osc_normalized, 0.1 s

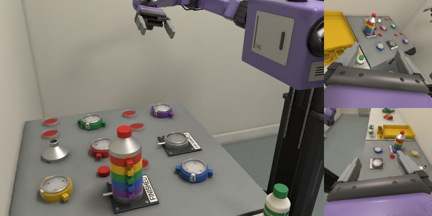R 491 -122 1126, 0 92 -38, 98 8 19, 94. L 326 489 1124, 69 -58 -43, -56 -81 17, 94. Base. Camera 786 857 1331, -27 -86 -43, -95 30 0

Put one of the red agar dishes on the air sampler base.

[0.001, -0.003, 0.001, 0.000, 0.000, 0.000, -1.00, 0.006, 0.004, -0.003, 0.000, 0.000, 0.000, -1.00, 0.027, 0.000, 0.023]
